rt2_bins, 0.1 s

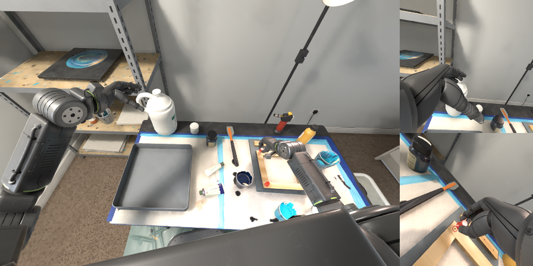R 457 -401 91, 7 0 -100, 100 -1 7, 8, tips 13 30 105, 20 50 105, 6 51 105, -9 36 47, -18 35 43. L 536 114 439, 16 -76 -63, -99 -12 -11, 81, tips 13 10 103, 18 -89 104, 3 -89 105, -11 -90 102, -24 -88 86. Base. Head -10 53. Camera 120 -9 754, 60 -11 -79, -18 -98 0

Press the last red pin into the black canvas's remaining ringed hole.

0 128 128 128 128 128 128 255 128 128 128 128 128 128 128 128 128 128 128 128 128 128 128 128 128 128 128 128 128 0 128 128 128 128 128 128 128 128 128 128 128 128 128 128 128 128 128 128 128 128
